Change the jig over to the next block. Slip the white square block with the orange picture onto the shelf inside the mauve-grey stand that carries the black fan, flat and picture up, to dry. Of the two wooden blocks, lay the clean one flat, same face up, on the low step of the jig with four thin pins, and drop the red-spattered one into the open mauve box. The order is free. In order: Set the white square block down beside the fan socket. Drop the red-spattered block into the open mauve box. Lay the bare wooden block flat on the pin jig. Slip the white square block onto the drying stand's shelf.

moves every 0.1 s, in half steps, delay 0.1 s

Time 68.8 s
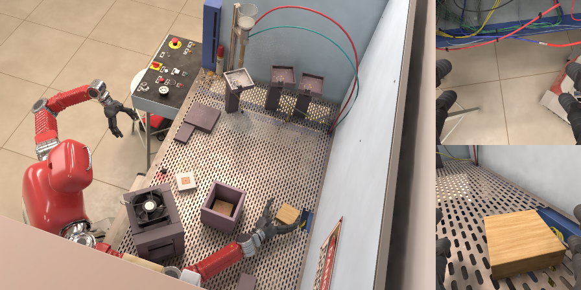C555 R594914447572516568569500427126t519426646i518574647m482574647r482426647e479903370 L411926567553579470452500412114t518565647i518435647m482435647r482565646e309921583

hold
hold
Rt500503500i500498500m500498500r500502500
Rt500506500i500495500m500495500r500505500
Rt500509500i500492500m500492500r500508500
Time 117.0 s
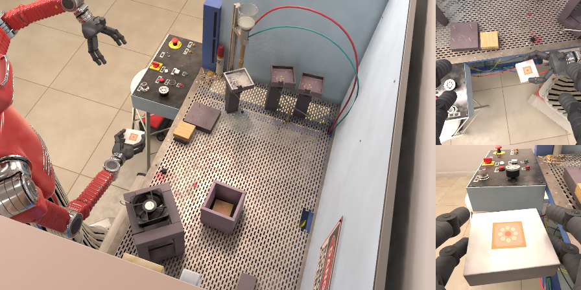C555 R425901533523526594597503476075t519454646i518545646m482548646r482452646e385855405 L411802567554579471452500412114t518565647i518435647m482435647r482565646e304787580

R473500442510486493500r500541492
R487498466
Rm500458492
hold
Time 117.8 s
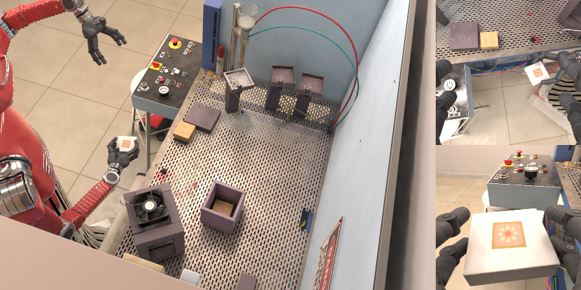C555 R418901523513521597599500487075t519454646i518545646m482548646r482452646e378857397 L411802567554579471452500412114t518565647i518435647m482435647r482565646e304787580

R459514419511494505500
R463502410513498501500
R472488405514504493500
R482474407515508487500
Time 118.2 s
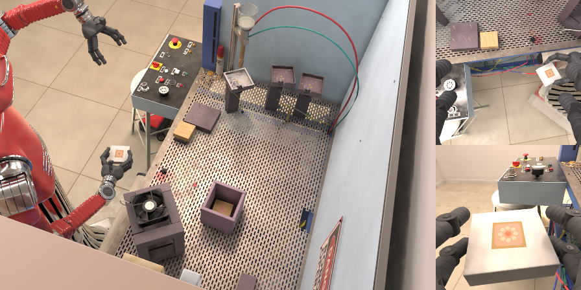C555 R411904509510516598599503490075t519454646i518545646m482548646r482452646e369857388 L411802567554579471452500412114t518565647i518435647m482435647r482565646e304787580

R489472406514512484500
R491474405509514484500
R490482402500518491500e431474439
R490492402489522500500e436468431
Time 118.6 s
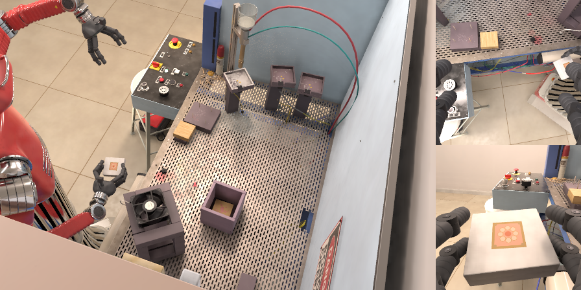C555 R409898486520506598598494481075t519454646i518545646m482548646r482452646e350852372 L411802567554579471452500412114t518565647i518435647m482435647r482565646e304787580

R491500400483524508500e439462430
R491502400480524511500
R491504400479524513500
R492504403481526514500
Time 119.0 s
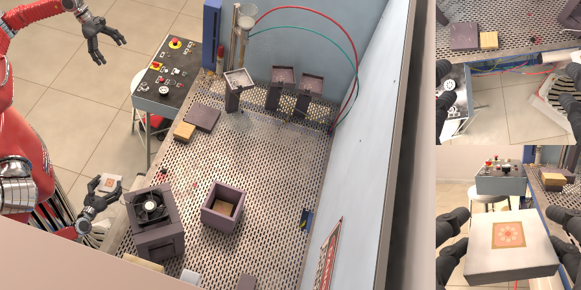C555 R408899468533518593594495468075t519454646i518545646m482548646r482452646e341846361 L411802567554579471452500412114t518565647i518435647m482435647r482565646e304787580

R492504403481526514500
R492502403481526514500
R499498408481528514500
R506492411481532514500
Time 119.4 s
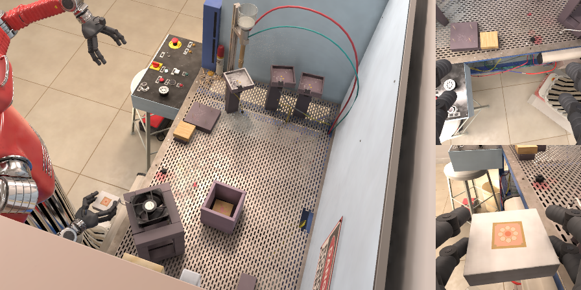C555 R406900445548536580586498450075t519454646i518545646m482548646r482452646e332833345 L411802567554579471452500412114t518565647i518435647m482435647r482565646e304787580

R515484417484534512500
R520480424484536512500e514464443
R523478432484536512500
R525478432485536513500
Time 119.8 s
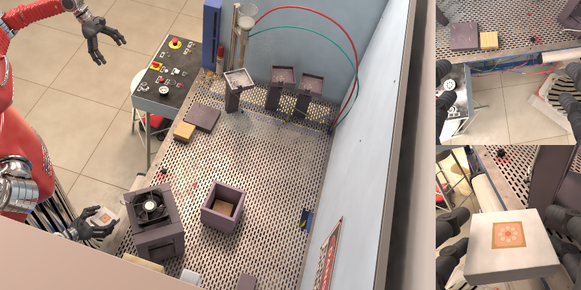C555 R410898429560549564574498433075t519454646i518545646m482548646r482452646e333826335 L411802567554579471452500412114t518565647i518435647m482435647r482565646e304787580

R525480437489536510500
R530486441492538508500
R537498461499538502500
R542508479507538494500
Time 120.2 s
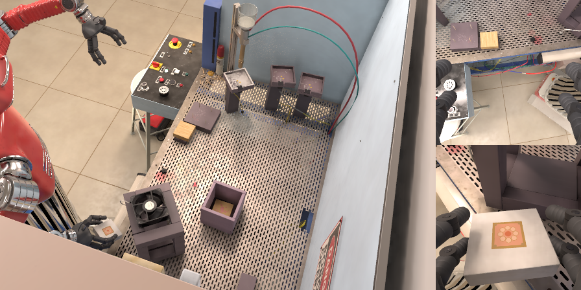C555 R416895414570559540551497414075t519454646i518545646m482548646r482452646e332823332 L411802567554579471452500412114t518565647i518435647m482435647r482565646e304787580

R538514493508532491500e435528598
R525512498506522492500
R513506499504512495500
hold
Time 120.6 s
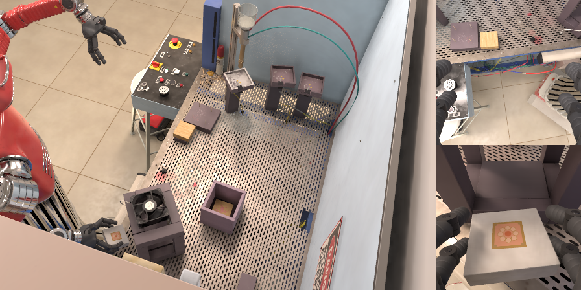C555 R423898412579554529534500406075t519454646i518545646m482548646r482452646e323827346 L411802567554579471452500412114t518565647i518435647m482435647r482565646e304787580

hold
hold
hold
hold
R502498501
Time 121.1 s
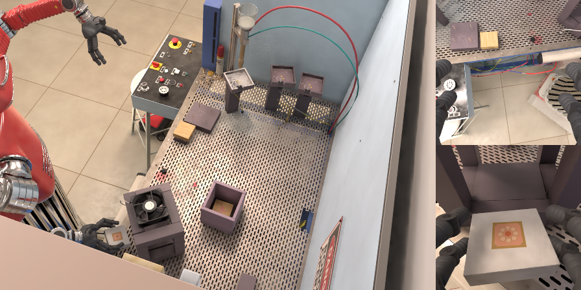C555 R424898412580553528532500405075t519454646i518545646m482548646r482452646e322827348 L411802567554579471452500412114t518565647i518435647m482435647r482565646e304787580

hold
hold
hold
R516500503499500497500
R536502507
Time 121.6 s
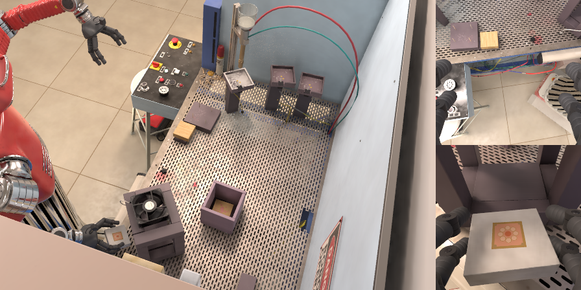C555 R424898412580553528532500405075t519454646i518545646m482548646r482452646e323828348 L411802567554579471452500412114t518565647i518435647m482435647r482565646e304787580

R547502512502502496500
R548502515502502495500
R546504516503500493500
R546504516504500491500
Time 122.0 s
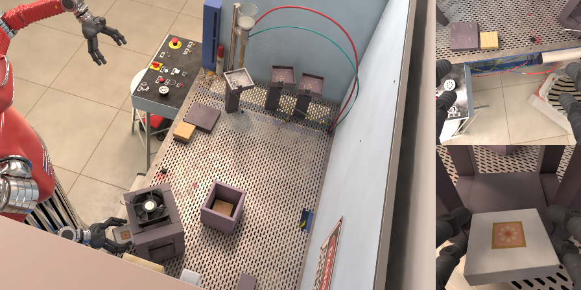C555 R433899414582550527532500405075t519454646i518545646m482548646r482452646e329833349 L411802567554579471452500412114t518565647i518435647m482435647r482565646e304787580

R546506516504500486500
R544506515505500485500
R539506515506500487500e496526570
R540506513506500487500e514524543
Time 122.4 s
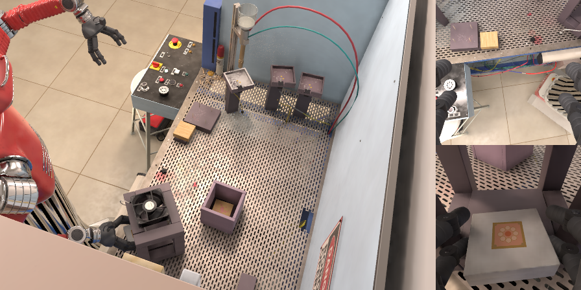C555 R443901417586542529532500405075t519454646i518545646m482548646r482452646e331839359 L411802567554579471452500412114t518565647i518435647m482435647r482565646e304787580

R540506513503500488500
R538506512502500490500
R533504510503500493500
R527504508
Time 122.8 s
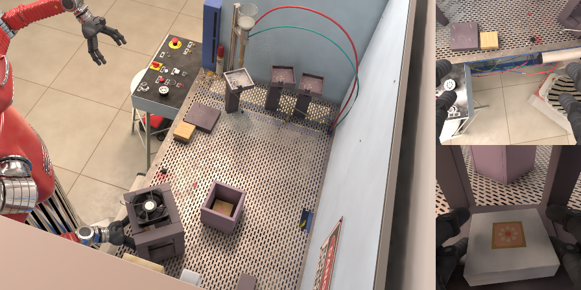C555 R451902420589534530532500405075t519454646i518545646m482548646r482452646e337844364 L411802567554579471452500412114t518565647i518435647m482435647r482565646e304787580

R519506506
R511508505t500497500i500503500m500461493r500539493
R505504502t500494500i500506500m500464495r500536495
Rt500491500i500509500m500468497r500532497
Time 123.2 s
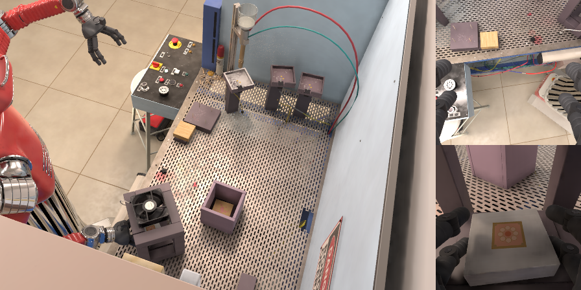C555 R456904422590532530532500405078t519453646i518547646m482548646r482452646e343847363 L411802567554579471452500412114t518565647i518435647m482435647r482565646e304787580

Rt500491500i500510500m500472499r500528499
Rm500474499r500527499
Rt500495500m500475499r500525499
Rm500477500r500523499
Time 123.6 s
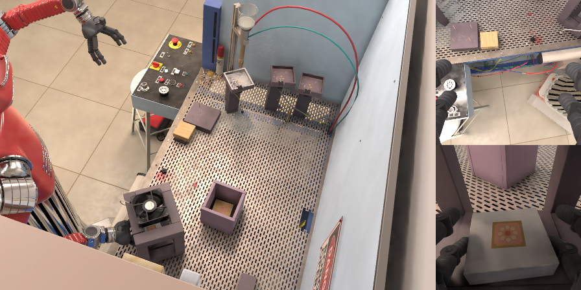C555 R456904422590532530532500405097t519444647i518557647m482548648r482451648e343847363 L411802567554579471452500412114t518565647i518435647m482435647r482565646e304787580

Rm500479500r500521499
Rm500481499r500520499
Rt500499499m500483499r500518499
Rm500484500r500516500
Rm500486500r500514500
Rt500498499m500488499r500512500
Rt500497500m500490500r500511500
Rm500492500r500509500
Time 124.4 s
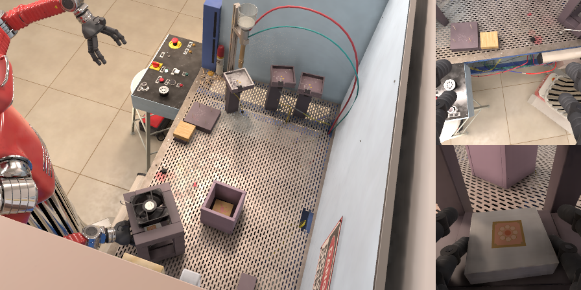C555 R456904422590532530532500405101t519441646i518557647m482549648r482451648e343847363 L411802567554579471452500412114t518565647i518435647m482435647r482565646e304787580

Rt500497500i500501500m500493500r500507500
Rm500495500r500505500
Rt500498499m500497499r500504499
Rm500498499r500502499
Rm500499499r500501499
Rm500501500r500499500
Rm500502500r500498500
Rt499498500m500503500r500496500
Rm500505500r500495500
Rm500506500r500494500
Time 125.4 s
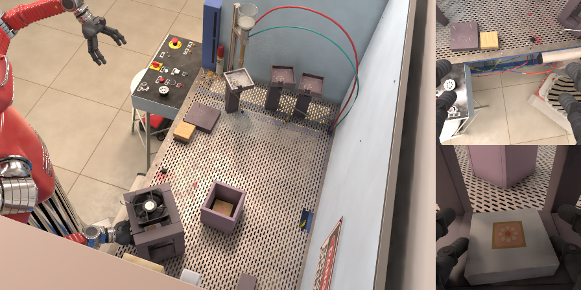C555 R456904422590532530532500405103t518439647i518558647m482553647r482447647e343847363 L411802567554579471452500412114t518565647i518435647m482435647r482565646e304787580

Rt500499500
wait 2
Rt501500500m500501499r500499499
hold
Rt501501500m500502499r500498499
R498498499
R485492495t500501499
R471488492t500501499m500503499r500496499
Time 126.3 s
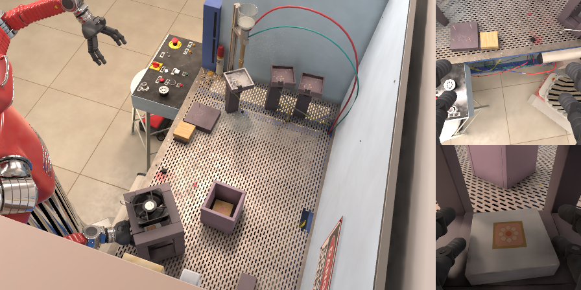C555 R456904422590532530532500405102t519440647i518558647m482557647r482444647e342847362 L411802567554579471452500412114t518565647i518435647m482435647r482565646e304787580

R455480487498500504500t500501499
R450476485497500507500m500505499
R444474482495500511500m500506499r500495499e428466519
R444476482494500513500t499499500r500494499e456464476
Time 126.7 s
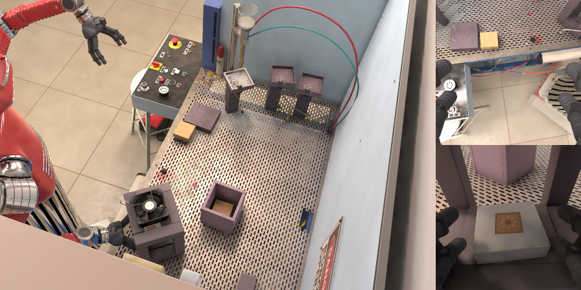C555 R447901419588536530532500405098t519442646i518556647m482556647r482445647e330841364 L411802567554579471452500412114t518565647i518435647m482435647r482565646e304787580

R442478479494500515500m500505499
R434480476495500515500t500500501m500501500
R428484475496500514500t500498501i500503500m500501501
R425484476497500512500t500494500i500506500m500504501r500496501
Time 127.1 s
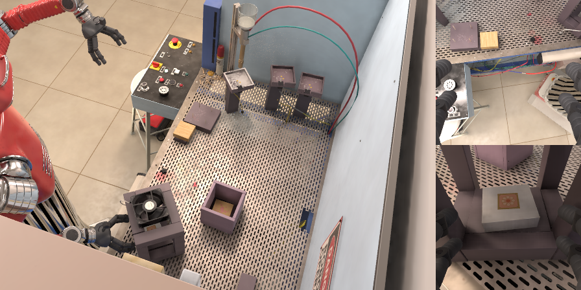C555 R436897415584545529532500405100t518442646i518558647m482561646r482439646e327834353 L411802567554579471452500412114t518565647i518435647m482435647r482565646e304787580

R431486478496500509500t500493500i500507500m500505501r500496501
R443490481497500507500m500503500
R461492485t500498500r500499500e465468506
hold
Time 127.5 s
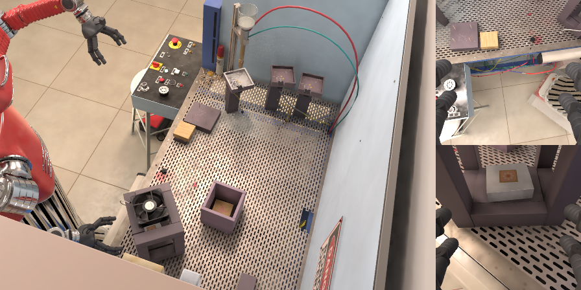C555 R420895410581552528532500405115t518434647i518565647m482565647r482435647e317822348 L411802567554579471452500412114t518565647i518435647m482435647r482565646e304787580

hold
hold
R500498500
hold
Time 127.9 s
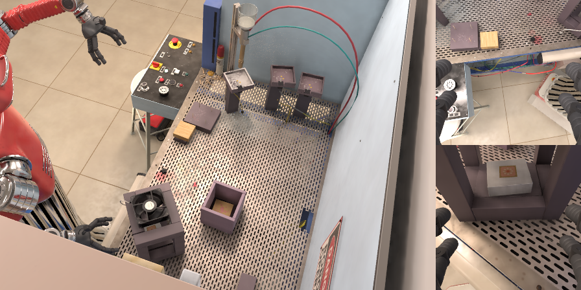C555 R419895409581552527532500405115t518434647i518565647m482565647r482435647e316822349 L411802567554579471452500412114t518565647i518435647m482435647r482565646e304787580

hold
hold
hold
hold
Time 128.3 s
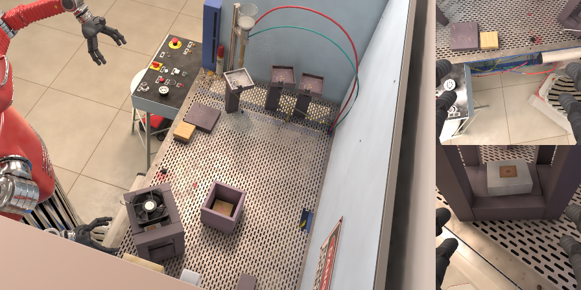C555 R419895409581552527532500405115t518434647i518565647m482565647r482435647e316822349 L411802567554579471452500412114t518565647i518435647m482435647r482565646e304787580

hold
hold
hold
hold
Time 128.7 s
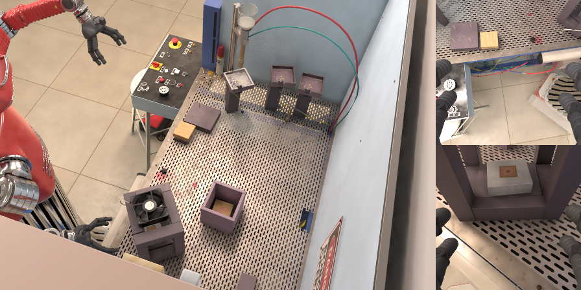C555 R419895409581552527532500405115t518434647i518565647m482565647r482435647e316822349 L411802567554579471452500412114t518565647i518435647m482435647r482565646e304787580

hold
hold
hold
hold
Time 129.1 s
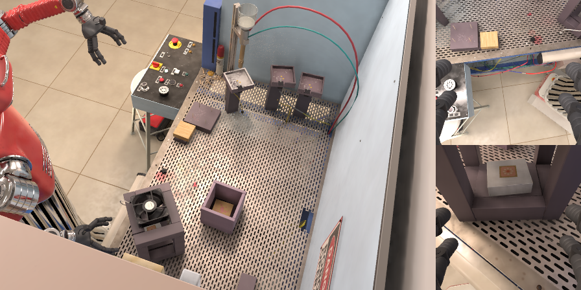C555 R419895409581552527532500405115t518434647i518565647m482565647r482435647e316822349 L411802567554579471452500412114t518565647i518435647m482435647r482565646e304787580

done
